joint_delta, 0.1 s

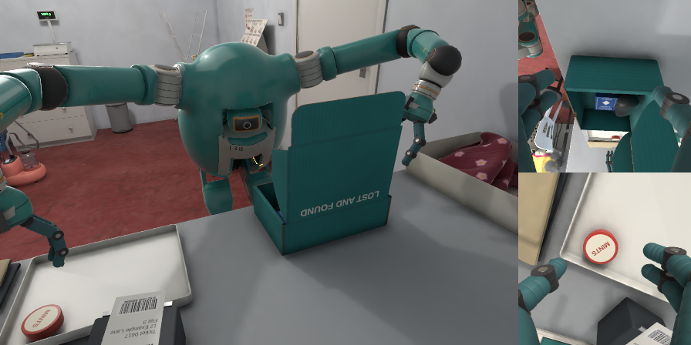R joints 114 83 -87 57 -76 90 59, 582 -522 891, -1 -1 -100, -49 87 0, 75, tips 0 -46 145, 12 45 146, -12 45 146. L joints 114 96 -83 105 -51 70 28, 488 264 915, 0 -49 -87, 100 1 0, 96, tips 0 58 146, 12 -56 147, -12 -56 147. Torso joints 363. Base. Camera 1058 -284 1238, -84 29 -46, 34 94 -4

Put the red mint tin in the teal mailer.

R484482500480501484493491t500506500i500495500m500495500 L500499500499500500500499t500500500i500500500m500500500 B500500500
